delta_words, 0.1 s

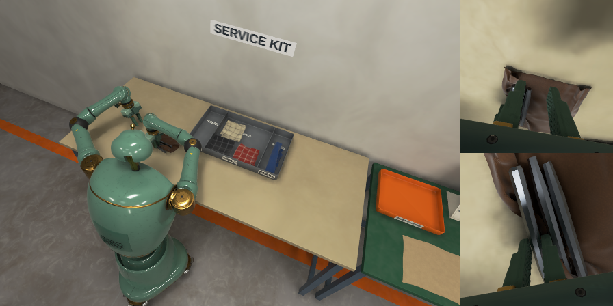R -367 1264 1041, 1 100 0, 59 -1 81, 15. L -488 1196 1160, 29 94 -17, 50 0 87, 28. Base. Camera 1287, 5 78 62, 100 -7 0

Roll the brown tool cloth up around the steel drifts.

R right 1 down 3 away 1 tipaway 0 close 15 L right 0 B500500500
